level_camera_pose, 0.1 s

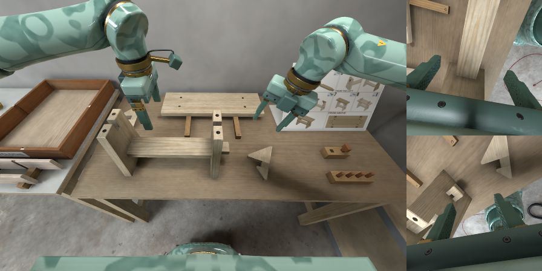R 193 324 307, -20 98 1, 86 18 -48, 64. L -145 293 318, 0 100 0, -1 0 -100, 105. Base. Head 0 52. Camera 1328, 0 79 61, 100 0 0
R548581327480598501586518452064 L464573330500600500499500400105 B500500500 E500500

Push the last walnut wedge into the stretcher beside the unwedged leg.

R560583326474597501577522440067
